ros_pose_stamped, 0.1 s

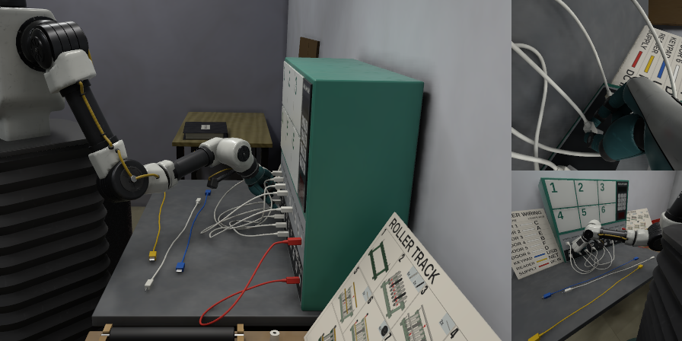R 512 -399 873, 34 -59 -74, 68 69 -23, 0, tips 15 36 124, 16 57 126, 6 45 64, -10 43 57, -22 42 51. Base. Camera -534 -1291 1386, 70 65 -28, 68 -73 2
pose: {position: {x: 0.5121, y: -0.3988, z: 0.8728}, orientation: {x: 0.316, y: 0.877, z: -0.234, w: 0.278}}
gripper: {position: 0.0000}
thumb: {thumb_x: 0.0149, thumb_y: 0.0363, thumb_z: 0.1244}
index: {index_x: 0.0160, index_y: 0.0573, index_z: 0.1259}
middle: {middle_x: 0.0063, middle_y: 0.0451, middle_z: 0.0636}
ring: {ring_x: -0.0104, ring_y: 0.0427, ring_z: 0.0568}
little: {little_x: -0.0219, little_y: 0.0416, little_z: 0.0515}
base: {forward: 0.0000, left: 0.0000, turn_left: 0.000}

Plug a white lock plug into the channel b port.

pose: {position: {x: 0.5155, y: -0.4041, z: 0.8737}, orientation: {x: 0.305, y: 0.880, z: -0.239, w: 0.275}}
thumb: {thumb_x: 0.0191, thumb_y: 0.0713, thumb_z: 0.1067}
index: {index_x: 0.0231, index_y: 0.0227, index_z: 0.1069}
middle: {middle_x: 0.0063, middle_y: 0.0450, middle_z: 0.0630}
ring: {ring_x: -0.0106, ring_y: 0.0428, ring_z: 0.0567}
little: {little_x: -0.0216, little_y: 0.0415, little_z: 0.0511}
